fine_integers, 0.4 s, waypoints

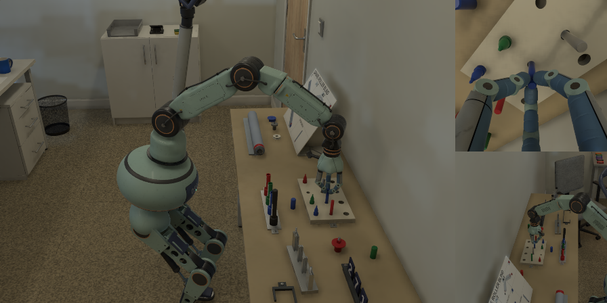R 582 -59 860, 1 0 -100, 84 54 0, 7, tips 0 -10 147, 11 6 147, -11 6 147. Base. Camera 588 -1475 1793, -23 84 -49, 97 26 -1
58157,-5935,86041,14948,27529,6,688,0,-990,14668,1059,580,14666,-1073,610,14652,0,0,0

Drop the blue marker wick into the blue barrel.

57768,-6105,89725,14948,27529,5,0,0,-130,14223,10,-55,14027,64,-49,14022,0,0,0
